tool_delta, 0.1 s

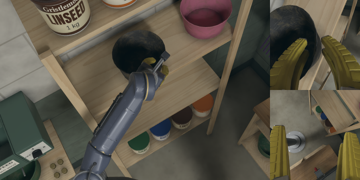R 378 815 440, -61 79 7, 15 3 99, 110. L -37 1018 607, 19 69 70, 82 28 -50, 29. Camera 2356, -10 89 45, 99 12 0

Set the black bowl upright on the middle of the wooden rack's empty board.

R500500500 L499500512500500500499
